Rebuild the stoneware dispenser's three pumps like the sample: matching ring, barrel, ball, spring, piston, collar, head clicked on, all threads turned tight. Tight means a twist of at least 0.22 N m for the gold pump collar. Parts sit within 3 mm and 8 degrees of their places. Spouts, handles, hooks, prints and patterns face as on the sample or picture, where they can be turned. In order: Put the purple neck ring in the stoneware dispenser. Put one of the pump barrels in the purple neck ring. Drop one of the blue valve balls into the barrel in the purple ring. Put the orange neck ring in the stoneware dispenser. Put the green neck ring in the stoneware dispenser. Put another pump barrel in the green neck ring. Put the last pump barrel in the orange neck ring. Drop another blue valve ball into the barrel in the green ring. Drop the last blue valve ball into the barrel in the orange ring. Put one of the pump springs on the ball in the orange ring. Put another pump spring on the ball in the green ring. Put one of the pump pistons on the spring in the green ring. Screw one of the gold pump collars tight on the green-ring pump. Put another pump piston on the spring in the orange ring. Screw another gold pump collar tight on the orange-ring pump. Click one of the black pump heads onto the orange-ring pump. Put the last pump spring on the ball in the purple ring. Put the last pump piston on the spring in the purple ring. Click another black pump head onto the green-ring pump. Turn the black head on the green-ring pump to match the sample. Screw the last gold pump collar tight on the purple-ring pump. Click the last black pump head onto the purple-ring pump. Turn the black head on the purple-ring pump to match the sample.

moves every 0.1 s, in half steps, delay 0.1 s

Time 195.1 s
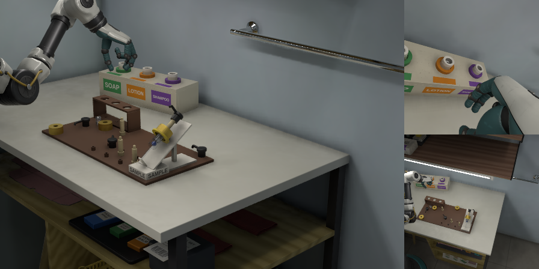C521 R433627740501600499595500532028t515525624i524569625m506568625r490540566l479539560e370626682

R498496491
hold
hold
hold
hold
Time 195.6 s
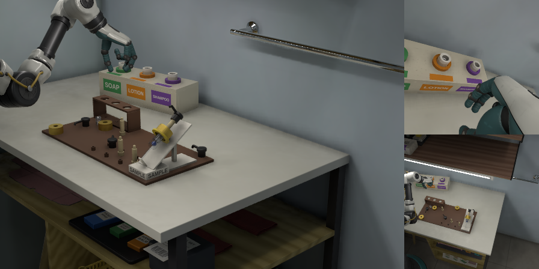C521 R433627738500600499595500531028t515525624i524569625m506568625r490540566l479539560e371627680

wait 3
B500500498
B500500488
B500500472
R499496498 B500500455
B500500442
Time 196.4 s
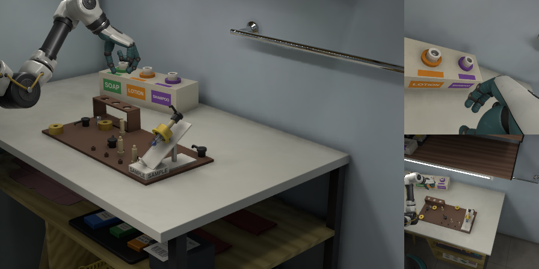C521 R436627733500600499596501527028t515525624i524569625m506568625r490540566l479539560e372627677

B500500433
B500500429
B500500432
B500500440
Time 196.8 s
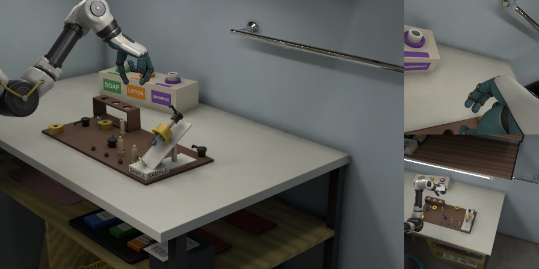C521 R448627704500600499600501510028t515525624i524569625m506568625r490540566l479539560e375627661

B500500453
B500500470
hold
hold
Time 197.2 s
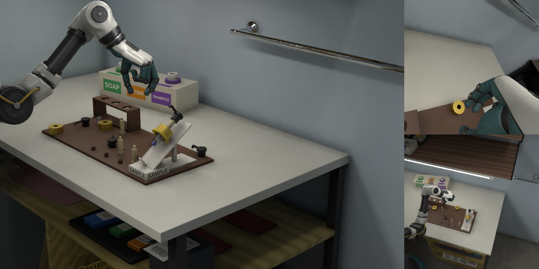C521 R454627680499600500600501495028t515525624i524569625m506568625r490540566l479539560e376627648

hold
hold
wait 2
R494500492
R490506483
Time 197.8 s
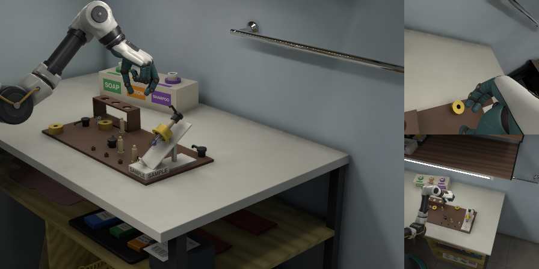C521 R454627680499600499600501495028t515525624i524569625m506568625r490540566l479539560e376627648

R484514465
R479520448
R473530430
R471536420
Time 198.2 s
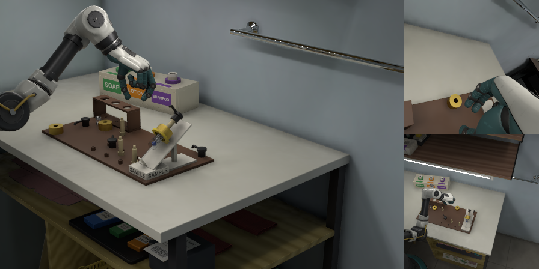C521 R451630674500600499600500495028t515525624i524569625m506568625r490540566l479539560e375630640

R469538414502498499500
R468536417
R473532433
R479528451
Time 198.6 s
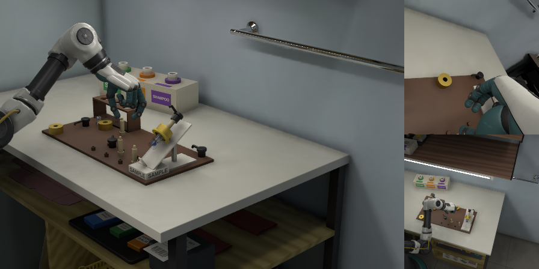C521 R447637660500600500600500496028t515525624i524569625m506568625r490540566l479539560e372632612

R487524475
R493520490
R497512500
hold
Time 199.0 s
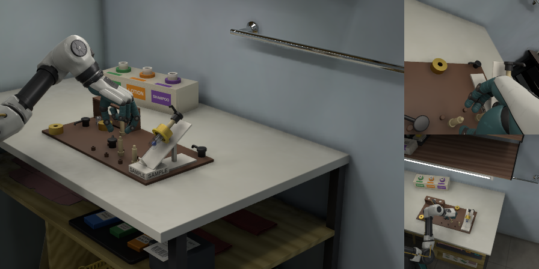C521 R443644651500600500600500496028t515525624i524569625m506568625r490540566l479539560e369629597

hold
hold
R498502501t500505500i500496500m500495500
R497512502
R497524502t500505500m500495500
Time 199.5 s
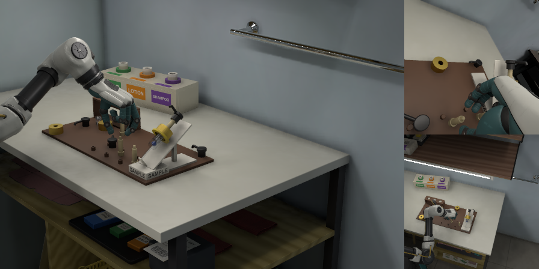C521 R443644651500600500600500496028t515525624i524568625m506568625r490540566l479539560e369629597

R497530500t500504500i500496500m500495500
R497528500t500504500m500495500
R497518500t500504500i500496500m500495500
R498508501t500504500i500496500m500495500
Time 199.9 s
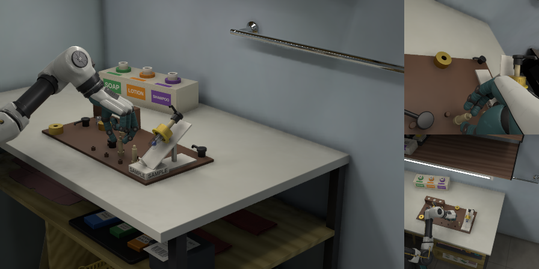C521 R443651651500600500600500496015t515532624i524563625m506561625r490540566l479539560e366632598

Rt500504500i500496500m500495500
Rt500504500i500496500m500495500
Rt500504500i500496500m500495500
Rt500499500i500495500m500500499
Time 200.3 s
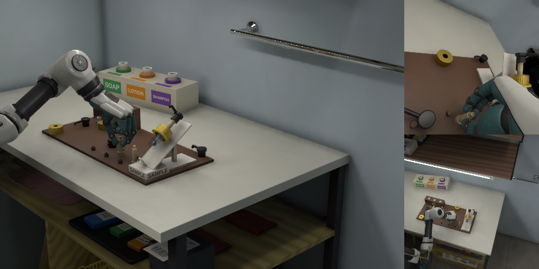C521 R443652651500600500600500496006t515536625i524558625m506555626r490540566l479539560e365632598

R497494502t500505498i499499499m500498498
R498484501t501512496i499497498m500495497r500500498l500501498
R501472504t501515495i499497498m500494498r500500497l501500497
R511462522t501512496i499495498l501500497
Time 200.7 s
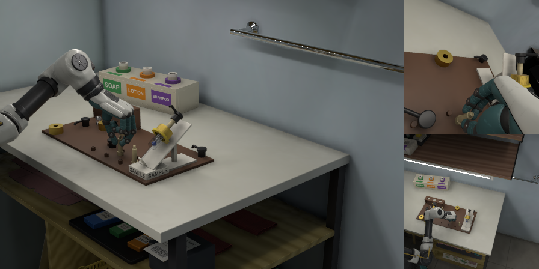C521 R443651651500600500600500496004t515537624i524557625m506554625r490540566l479539559e366632598

R524456542i499494498m499495498r500500497l501500497
R540452565r500500497
R551446579l500500498
R555444588i498493498r500500497l500500498
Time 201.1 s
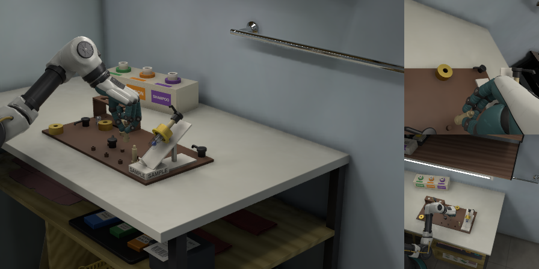C521 R448644658500600500600500496001t515538624i524558625m506553625r490540562l479539556e370634612

R558442592t501512496i498492497l500500498
R557442590t501514495i498491497m500495498r500501497l500501498
R557440590i498490496m500495497l500501498
R555440588t502515494r500501498
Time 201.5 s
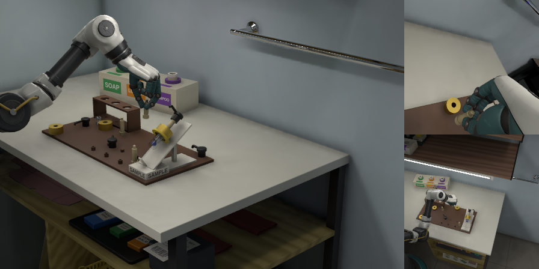C521 R460633676499600500600501496001t515539624i524558625m506552625r490540559l479539553e377627641

R554442587i498489496m500496498r500501498l500501499
R549448580499502498500
R544454570
R532464551t502513495m500498499r499501499l500501499
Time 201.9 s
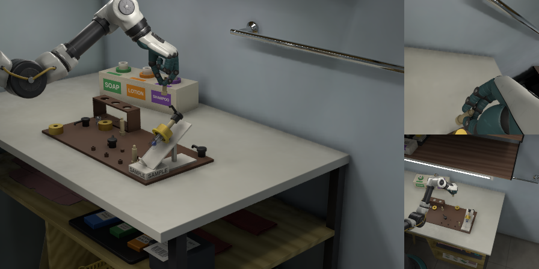C521 R470624691499600500600501496000t515540623i525558625m506550624r490542557l478541552e383610661

R521476532
R508486514t502510497m500499500
Rt502508498i497490497m500500501r500501500
Rt503508498
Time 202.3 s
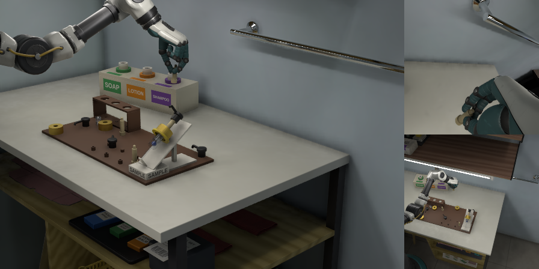C521 R476618701500600499600500496000t515540623i525558625m506550624r490542556l478542551e385599668

Rt503509497
hold
B500500503
B500500514
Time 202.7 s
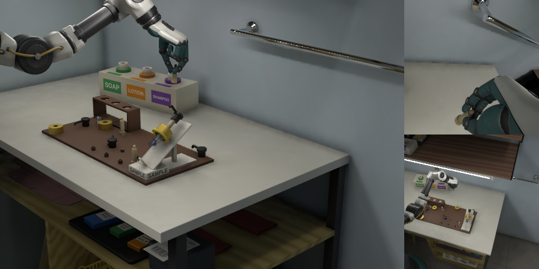C521 R476618701500600499600500495000t515540624i525558626m506550625r490543556l478542551e385600668

B500500529
B500500545
B500500558
B500500567
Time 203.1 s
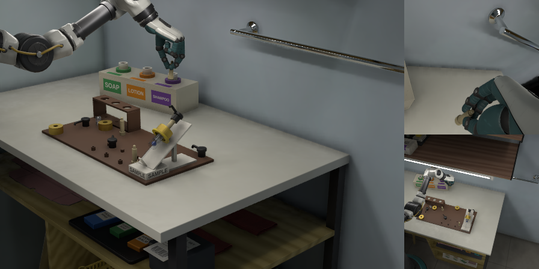C521 R472618715500600500600500503000t515540624i525558626m506550625r490543556l478542551e384600675

Rt503509497i497489496m500501500 B500500574
B500500575
B500500573
B500500568
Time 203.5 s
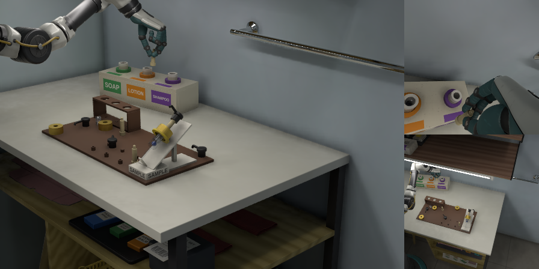C521 R458618747500600499598500520000t515540624i525558626m506550624r490543556l478542551e377600695

B500500560
B500500549
B500500535
B500500519
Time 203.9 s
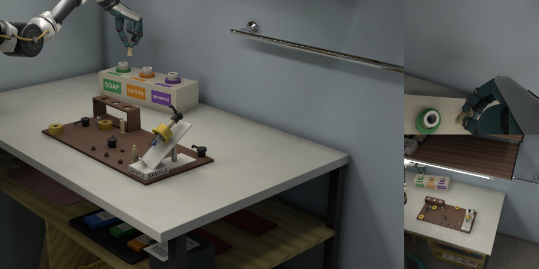C521 R436618780500600499592500540000t515540624i525558626m506550624r490543556l478542551e368600711

hold
hold
hold
hold
